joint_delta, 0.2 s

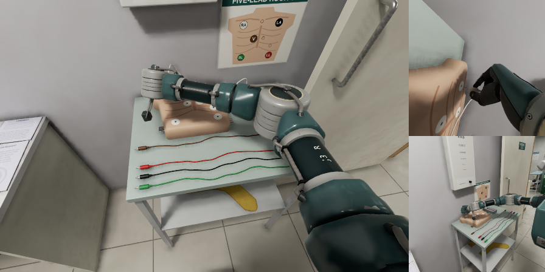R joints 80 13 -88 71 22 -60 12, 755 17 94, 57 -54 -62, 69 72 1, 2, tips 17 34 124, 16 57 126, 7 44 66, -10 42 59, -21 40 54. Torso joints 611. Base. Head -10 50. Camera 130 -15 528, 63 -11 -77, -17 -99 0

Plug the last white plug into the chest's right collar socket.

R492499499500486504511498t500509498i501491497m500500499r500501498l500501498 B500500500
